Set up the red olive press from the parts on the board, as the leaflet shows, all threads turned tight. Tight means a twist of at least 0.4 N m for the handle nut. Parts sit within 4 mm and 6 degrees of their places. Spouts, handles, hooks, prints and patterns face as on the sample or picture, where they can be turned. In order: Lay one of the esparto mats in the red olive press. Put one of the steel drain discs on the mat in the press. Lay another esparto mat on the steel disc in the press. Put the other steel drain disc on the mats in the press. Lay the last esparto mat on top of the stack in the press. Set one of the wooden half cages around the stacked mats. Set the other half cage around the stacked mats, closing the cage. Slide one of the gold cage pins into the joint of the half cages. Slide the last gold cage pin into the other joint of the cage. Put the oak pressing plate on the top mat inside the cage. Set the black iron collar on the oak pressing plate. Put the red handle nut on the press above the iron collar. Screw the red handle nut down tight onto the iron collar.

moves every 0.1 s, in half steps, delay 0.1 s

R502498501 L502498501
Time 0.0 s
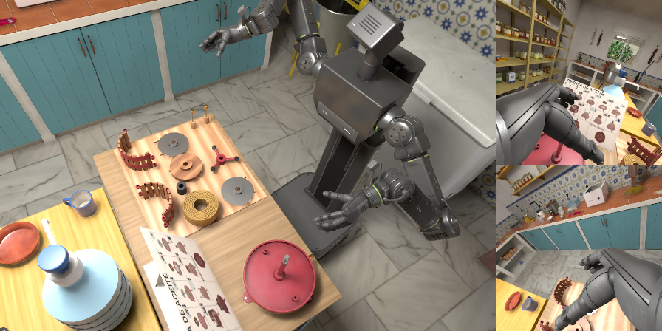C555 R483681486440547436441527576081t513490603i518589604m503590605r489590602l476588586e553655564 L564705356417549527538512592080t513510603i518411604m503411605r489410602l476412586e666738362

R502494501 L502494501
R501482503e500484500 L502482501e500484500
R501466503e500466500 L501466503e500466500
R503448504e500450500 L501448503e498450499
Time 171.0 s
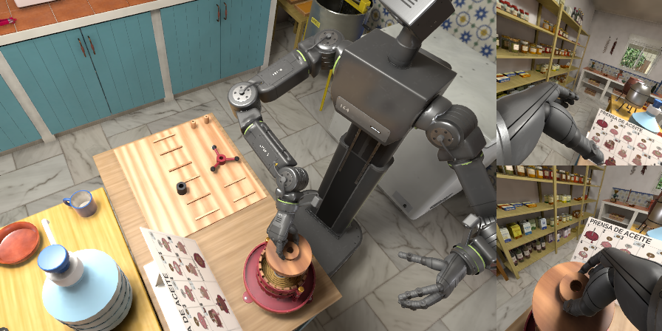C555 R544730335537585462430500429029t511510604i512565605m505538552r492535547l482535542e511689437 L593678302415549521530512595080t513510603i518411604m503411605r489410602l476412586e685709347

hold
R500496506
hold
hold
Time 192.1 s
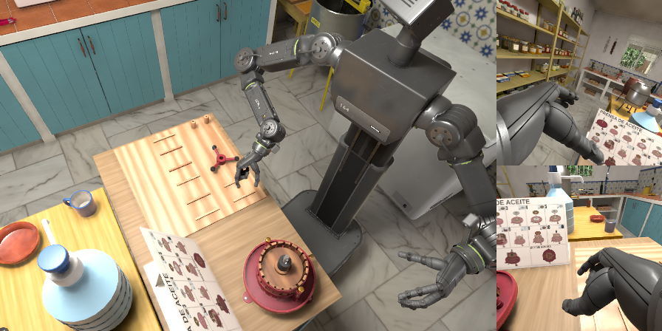C555 R516753405507576435400502491030t513510604i513569605m505536562r491534556l482533550e517706505 L593678302415549521530512595080t513510603i518411604m503411605r489410602l476412586e685709347

R457534640504540502500
R455538639504540502500
R457544638504540500500
R456548636504540500500
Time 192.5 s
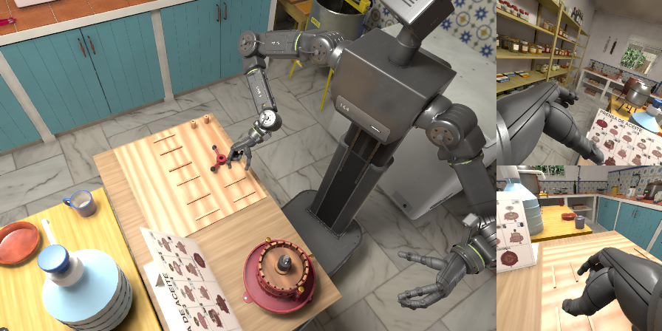C555 R508758427493577436401502513030t513510604i513569605m505536562r491534556l482533550e520697518 L592677302415549521530512595080t513510603i518411604m503411605r489410602l476412586e685709347

R457552634504540502500
R458554632504540502500
R462554621504538502500e520486530
R465552609504534502500e538504538
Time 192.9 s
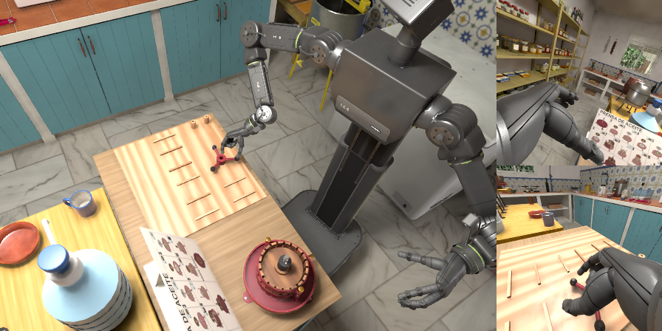C555 R501767448479578441406501534030t513510604i513569605m505536562r491534556l482533550e522690524 L592678302415549521530512595080t513510603i518411604m503411605r489410602l476412586e685709347

R474544589504526502500e545514536
R480532568504520502500e542516530
R489518543502514501500e528510520
R494510524
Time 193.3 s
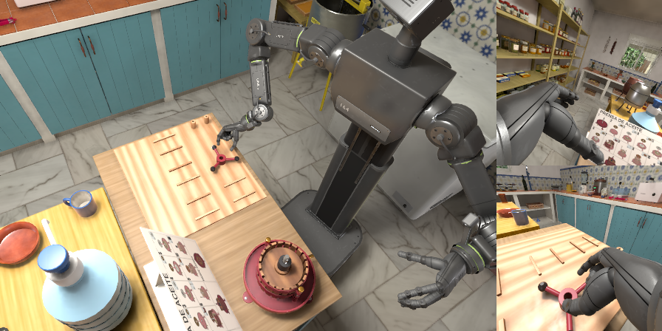C555 R496773461471579445412500547030t513510604i513569605m505536562r491534556l482533550e527691529 L592677302415549521530512595080t513510603i518411604m503411605r489410602l476412586e685709347

hold
hold
hold
R502498501
hold
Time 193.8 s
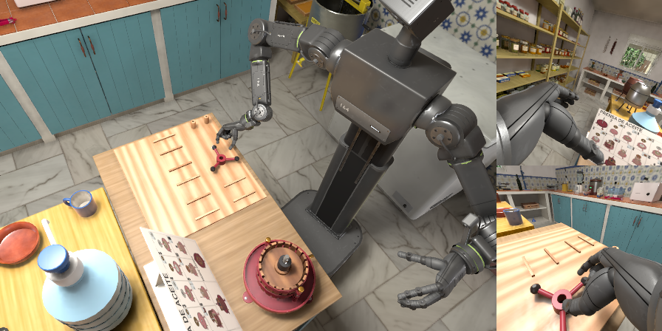C555 R495774463470579446413500549030t513510604i513569605m505536562r491534556l482533550e529692531 L592678302415549521530512595080t513510603i518411604m503411605r489410602l476412586e685709347

hold
R503498499
R503500497
hold
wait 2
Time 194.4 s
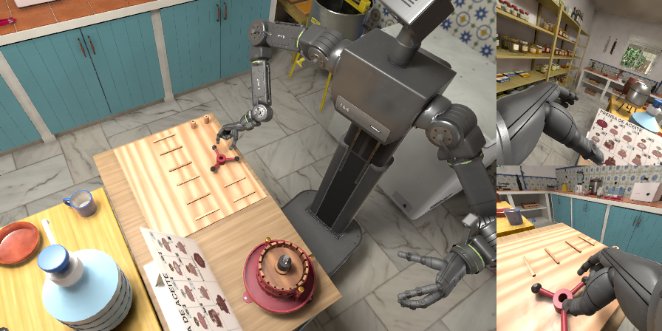C555 R496774463470579446413500549030t513510604i513569605m505536562r491534556l482533550e530692531 L592678302415549521530512595080t513510603i518411604m503411605r489410602l476412586e685709347

R498508495t500498500i500502500
R495520487e524536499
R490536478e540560497
R487550475e551576491
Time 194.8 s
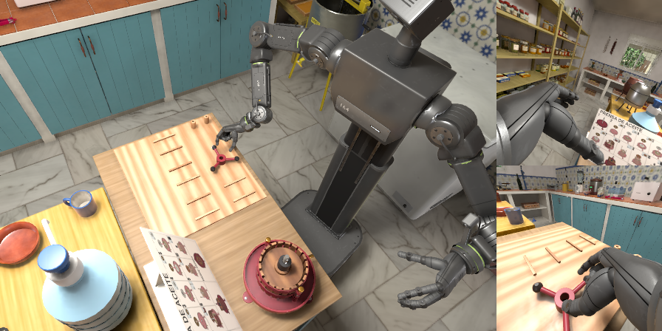C555 R495776461470579446413500549032t513509604i513570605m505536562r491534556l482533550e531694530 L592678302415549521530512595080t513510603i518411604m503411605r489410602l476412586e685709347

R490556476e554580486
R492556482e553574483
R496550490e546560484
R498540495e538544488
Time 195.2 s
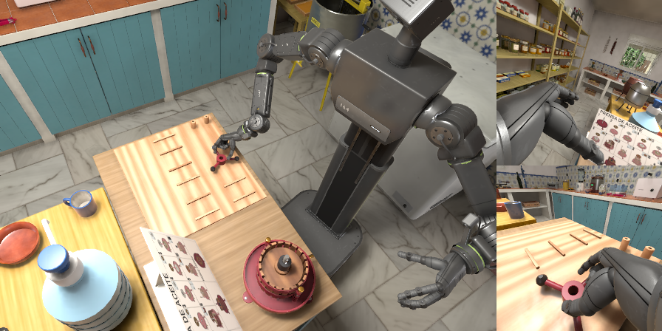C555 R493785458470579446413500549033t513509604i513571605m505536562r491534556l482533550e539706529 L592678302415549521530512595080t513510603i518411604m503411605r489410602l476412586e685709347

R501524498e523526492
Re512514496
hold
hold
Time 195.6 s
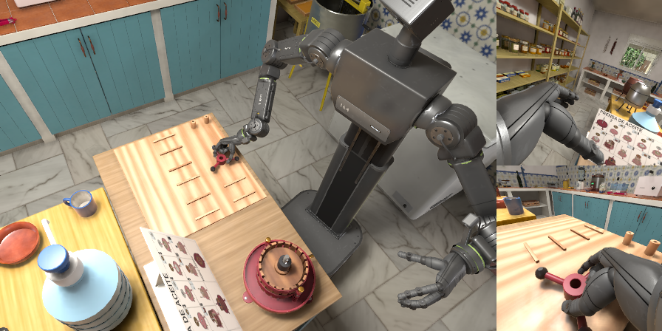C555 R493789457470579446413500549033t513508604i513571605m505536562r491534556l482533550e543712527 L592678302415549521530512595080t513510603i518411604m503411605r489410602l476412586e685709347

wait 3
R499500502
R498500504
hold
hold
R501500503
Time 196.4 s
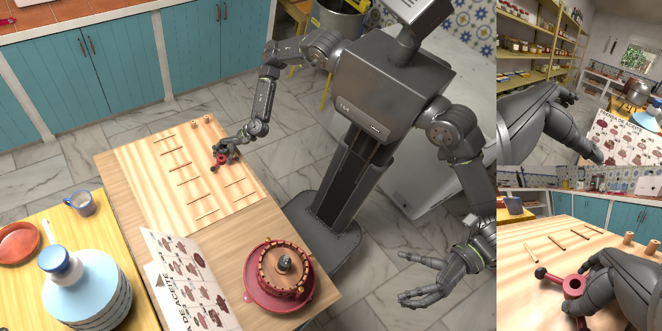C555 R493789457470579446413500549033t513508604i513571605m505536562r491534556l482533550e543712527 L592678302415549521530512595080t513510603i518411604m503411605r489410602l476412586e685709347

hold
hold
Rt500506500i500495500
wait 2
Rt500504500i500495500
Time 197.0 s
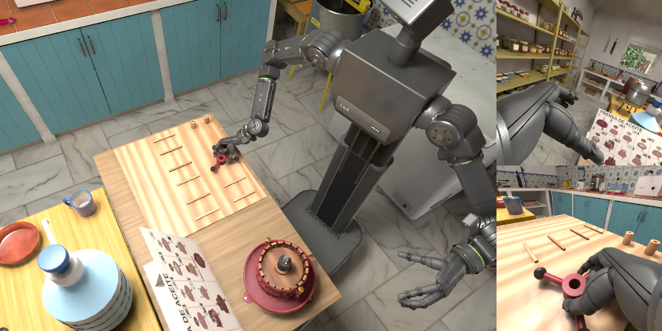C555 R493789457470579446413500549027t513512604i513567606m505536562r491534556l482533550e544712527 L592678302415549521530512595080t513510603i518411604m503411605r489410602l476412586e685709347

Rt500504500i500495500
Ri500495500
Rt500498500
Rt500507499i501492498m500500499r500500499l500500499
Rt501515497i502485496m500500497r500500497l500500498
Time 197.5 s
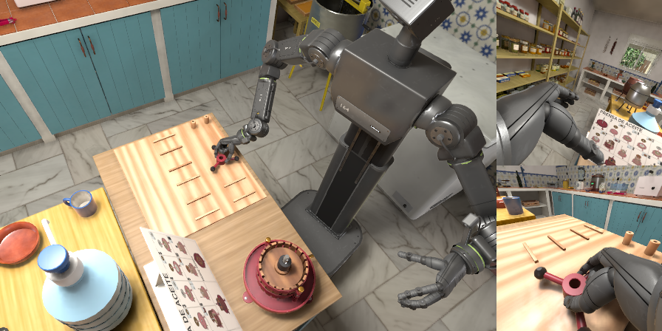C555 R493789457470579446413500549022t513514604i513562605m505536562r491534555l482533550e544712527 L592678302415549521530512595080t513510603i518411604m503411605r489410602l476412586e685709347

Rt501522495i502479494l501500498
R502490501m500500497l501501498
R502472501t501521495m500500497r500500498l501501498e508490512
R507452488500496500500t502521495r500500498e517490516
R517430464500488500500m500500497r500500498l500500498e517490516
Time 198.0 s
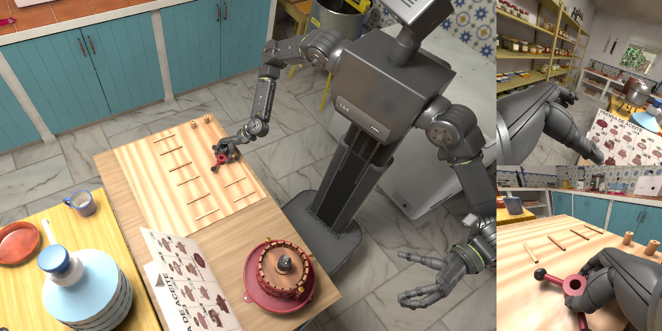C555 R493788457470579446413500549020t511516604i512560605m505537558r491534552l482534547e544711528 L592678302415549521530512595080t513510603i518411604m503411605r489410602l476412586e685709347

R529422436500478500500
R540418409500470500500t504521494i503480494m500500498r500500498l500500498
R546422389499464502500m500500498r500501498
R550426380499462502500e472516469
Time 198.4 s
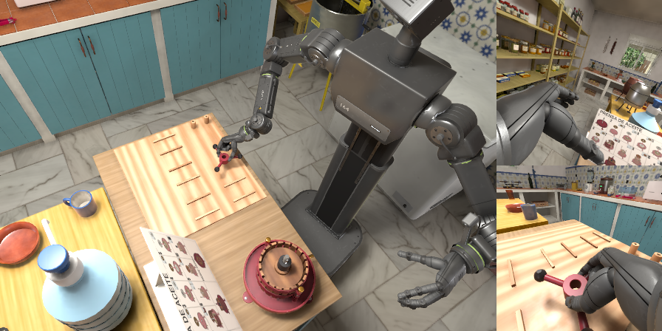C555 R496777449475579444409500541020t511516604i512561605m505537555r491534550l482534545e545710529 L592677302415549520530512595080t513510603i518411604m503411605r489410602l476412586e685709347

R552428376498460499500t504521495m500501498r500501498l500501498e469522461
R552428376498458499500e465526453
R554430377498458499500e467530445
R554430375497458501500e466534436
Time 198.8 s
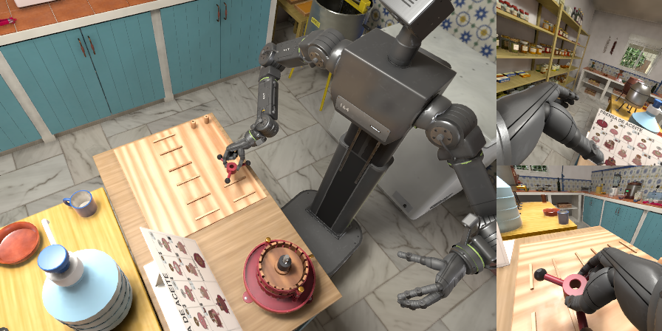C555 R504766429487579440402500521020t512516604i512561605m505537553r492535548l482535543e541714523 L592678302415549520530512595080t513510603i518411604m503411605r489410602l476412586e685709347

R554428375497458501500r500501499e466536425
R552428375498458499500e466536416
R552428375498458499500e466534405
R552428375498458499500e463530396
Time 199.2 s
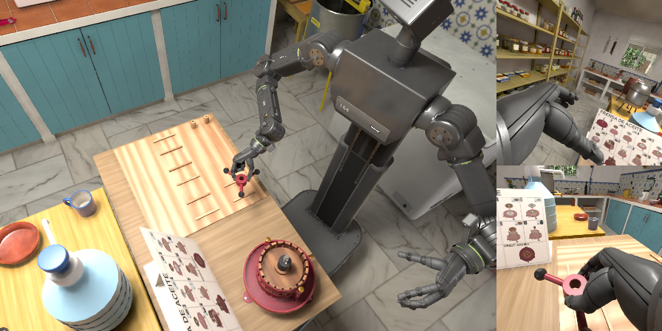C555 R513756409500579439400500499020t512517604i512561605m505538553r492536547l482535543e536720512 L592678302415549520530512595080t513510603i518411604m503411605r489410602l476412586e685709347

R552428375500458500500e465526388
R553428373498458499500e457512380
R553428373498458499500e455502375
R553428373498458499500e459494370
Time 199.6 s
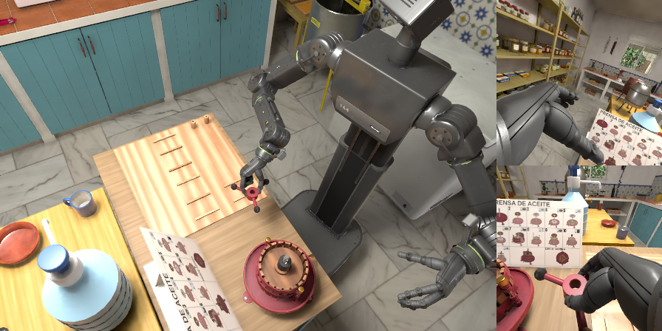C555 R521745389514579440403500477020t512517604i512561605m505538553r492536547l482535543e530725495 L592678302415549520530512595080t513510603i518411604m503411605r489410602l476412586e685709347

R553432373500460500500e469492366
R554440371500462500500e479488363
R557452368498464499500e491486362
R557466363498468499500e503482363
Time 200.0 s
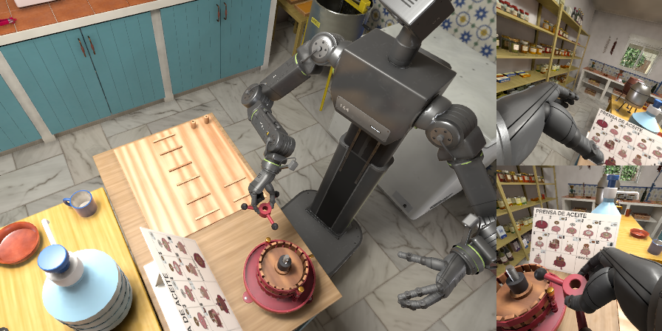C555 R530735368527579445410500456020t512517604i512561605m505538553r492536547l482535543e525724474 L592678302415549520530512595080t513510603i518411604m503411605r489410602l476412586e685709347

R556480365498472499500e515482370
R554494375498476499500e524480380
R547500394497482501500e526482400
R536502420497488501500e523486425
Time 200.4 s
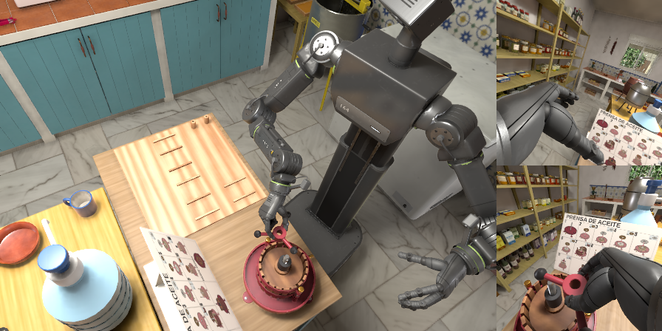C555 R539732347536579450419501442020t512517604i512561605m505538553r492536547l482535543e526721453 L593678302415549520530512595080t513510603i518411604m503411605r489410602l476412586e685709347

R523502449
R513500475498496499500
hold
hold
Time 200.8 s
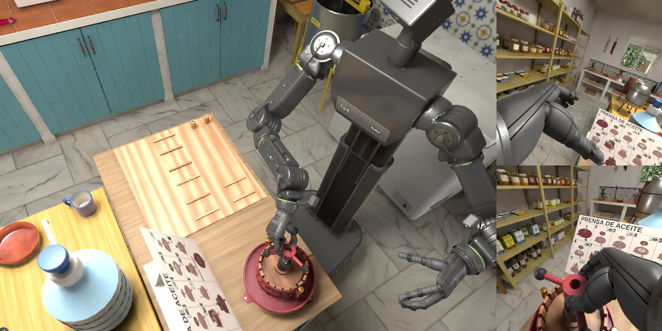C555 R544733336538579452422500438020t512517604i512561605m505538553r492536547l482535543e529720444 L593678302415549521530512595080t513510603i518411604m503411605r489410602l476412586e685709347

hold
hold
hold
R499500502501500503500t502521494
R499504502
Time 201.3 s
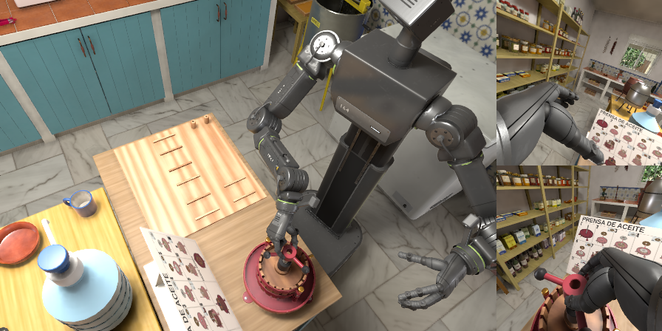C555 R544733335539579452422500437020t512517604i512561605m505538553r492536547l482535543e530720443 L593678302415549521530512595080t513510603i518411604m503411605r489410602l476412586e685709347

R499508502500500504500
R500510504
R500512504
R500512504
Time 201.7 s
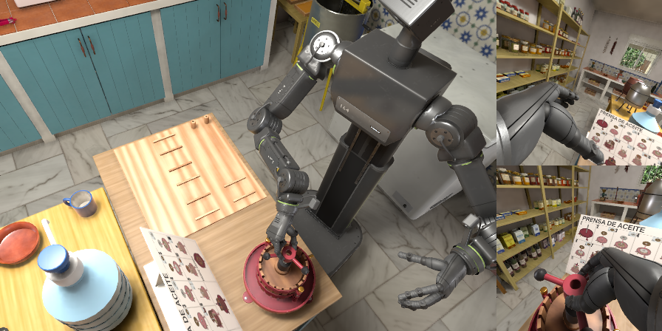C555 R544735335537580452422499437020t512517604i512561605m505538553r492536547l482535543e530720443 L593678302415549521530512595080t513510603i518411604m503411605r489410602l476412586e685709347

R500512504
R500510504
R500510504
R500510504
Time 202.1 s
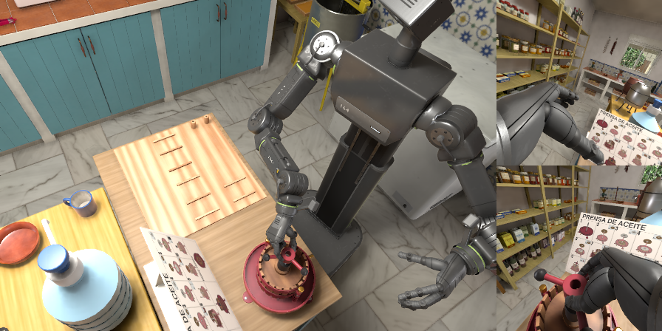C555 R544737335537580452422499437020t512517604i512561605m505538553r492536547l482535543e531721444 L593678302415549521530512595080t513510603i518411604m503411605r489410602l476412586e685709347

R500510504
R501510503
R501510503
R500510504
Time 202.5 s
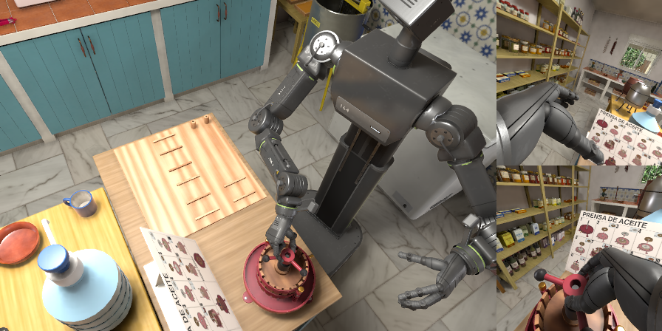C555 R544739335537580452422499437020t512517604i512561605m505538553r492536547l482535543e531722444 L593678302415549521530512595080t513510603i518411604m503411605r489410602l476412586e685709347

R498510504
R498510504
R500510504
R500508504
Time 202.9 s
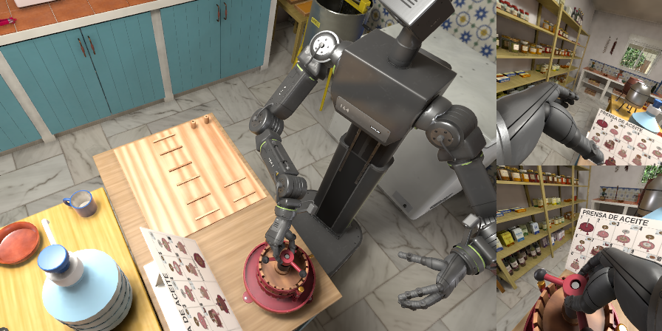C555 R544742335537580452422499437020t512517604i512561605m505538553r492536547l482535543e532722445 L593678302415549521530512595080t513510603i518411604m503411605r489410602l476412586e685709347

hold
hold
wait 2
R501500503t501510498i502489498
Rt499500500i500499500
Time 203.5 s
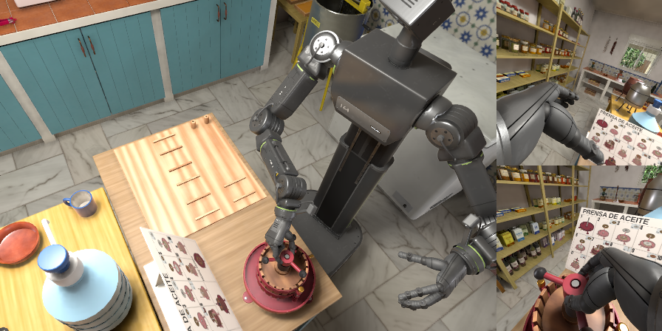C555 R544743335537580452422498437021t512516604i512561605m505538553r492536547l482535543e532723445 L593678302415549521530512595080t513510603i518411604m503411605r489410602l476412586e685709347

R501498503t500499500i500501500
R501496503501500503500t500499500i500501500
R501494503501502509500t500498500i500502500
R503494503499502519500t500497500i500502500
R505492504498504525500t500492500i500508500m500499504r500499503l500499503
R505494504497504527500t500488500i500513500m500499506
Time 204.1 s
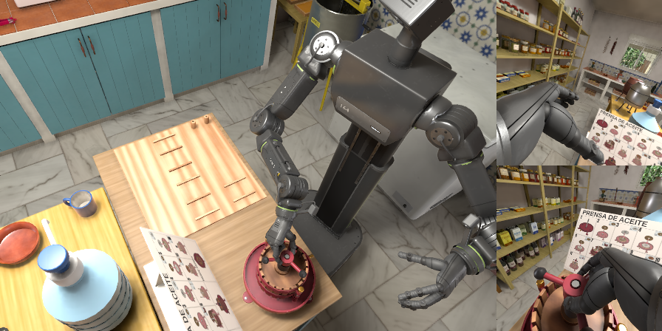C555 R544742335534581452422495438025t512514604i512564605m505538553r492536547l482535543e532723445 L593678302415549521530512595080t513510603i518411604m503411605r489410602l476412586e685709347

R505492504497504529500t500484500i500517500m500499506r500499506l501499505
R505492504497504529500t501483499i501517499m500500505r500499504e503498493
R507492505498502530500t500487499i501512498m500500504r500500503l500500502
R507492503498502530500t500492499r500500502l500500501
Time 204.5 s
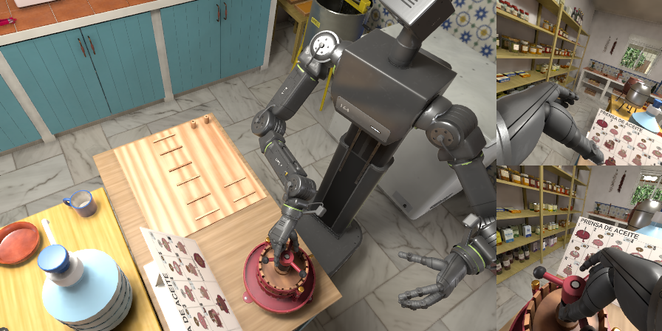C555 R544741336520585451422483439050t512497604i512583605m505536559r492534552l482534547e534723444 L593678302415549521530512595080t513510603i518411604m503411605r489410602l476412586e685709347

R507492503498504530500l500500501
R507492503497504529500i500503499
R507492505498504525500r500500501l500500501
R505492504499502519500
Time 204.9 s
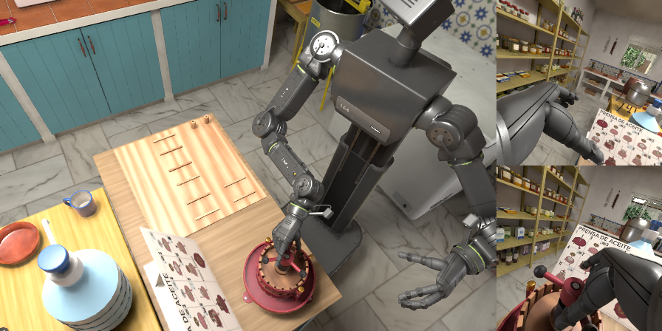C555 R545740336505586450425469441059t512489603i513586605m505536562r492534554l482534549e535723443 L593678302415549521530512595080t513510603i518411604m503411605r489410602l476412586e685709347

Rr500499501
R501496503500500506500
hold
Rl501499501
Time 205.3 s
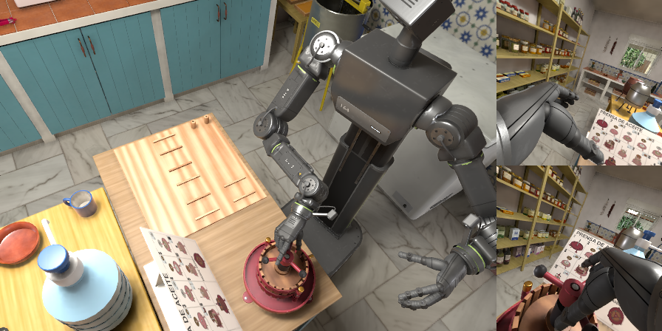C555 R545740336497586449428463442061t512489603i513588604m505536562r492534555l482534549e535723442 L593678302415549521530512595080t513510603i518411604m503411605r489410602l476412586e685709347

hold
hold
R505496483
R509494458
R499496426
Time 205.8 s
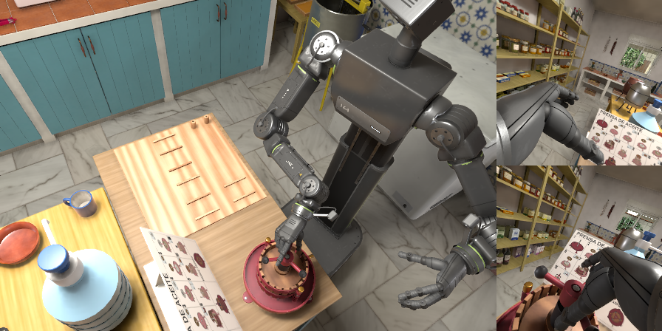C555 R546739334497586449428463442061t512489603i513589604m505536562r492533556l482533550e536723441 L593678302415549521530512595080t513510603i518411604m503411605r489410602l476412586e685709347

R481498405e514452419
R446498412e491438429
R413498440e471440455
R392496489
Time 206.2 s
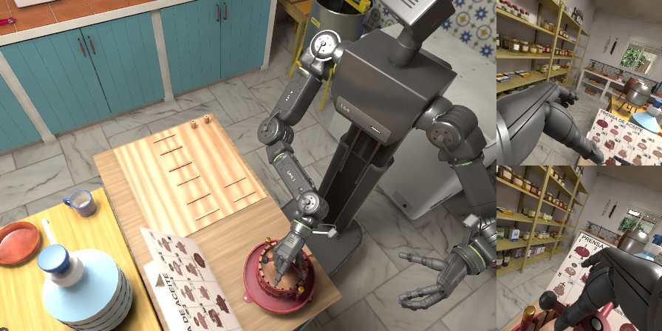C555 R542740320497586450428463441063t512487602i513589604m505536562r492533556l482533550e538717431 L593678302415549521530512595080t513510603i518411604m503411605r489410602l476412586e685709347

R391498537t500503501
R425498581t500503501
R468500608e448522593
R523500605e471530585
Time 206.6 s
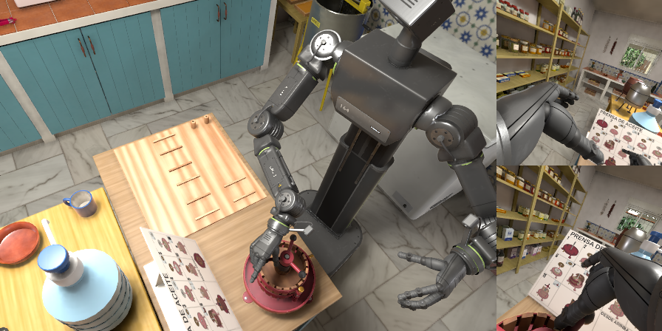C555 R527740326497586449428463442060t513490603i513589604m505536562r492533556l482533550e530714434 L592678302415549521530512595080t513510603i518411604m503411605r489410602l476412586e685709347

R568500587e497534559
R600502542e528532512
R610502496e548522468
R590502445t500498499e558504429
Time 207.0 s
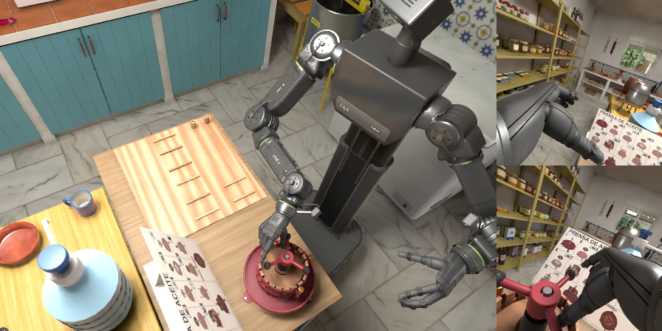C555 R536740337496586449428462442059t512491604i513589604m505536562r492533556l482533550e528719445 L593677302415549521530512595080t513510603i518411604m503411605r489410602l476412586e685709347

R557500411t501497499e559484410
R504498398e543468412
R457498406e514450426
R415498443t502500500e476446460
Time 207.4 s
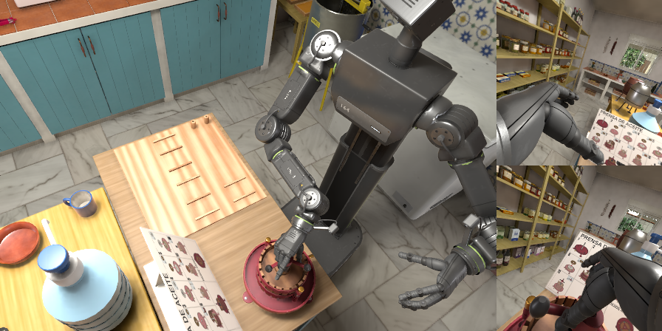C555 R544740324496586450428463441062t512488602i513589604m505536562r492533556l482533550e536718433 L593678302415549521530512595080t513510603i518411604m503411605r489410602l476412586e685709347

R392498488e451456497
R398498542t501502501e438482545
R422498582e435504579
R470498607e448520593
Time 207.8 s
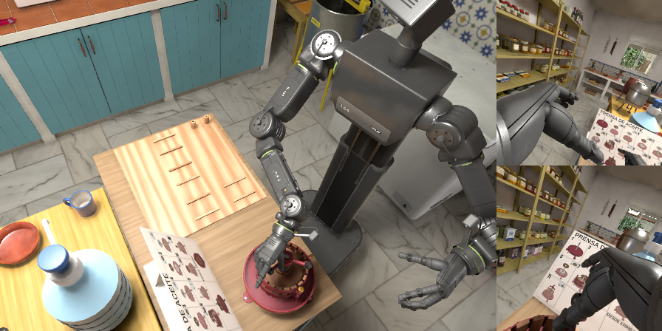C555 R529741322497586449428463442062t515488603i513589604m505536562r492533556l482533550e531711431 L593678302415549521530512595080t513510603i518411604m503411605r489410602l476412586e685709347

R522500609t498502500e468528586
R570500581e497532553
R601502544e526532511
R608502491t498498499e548522464
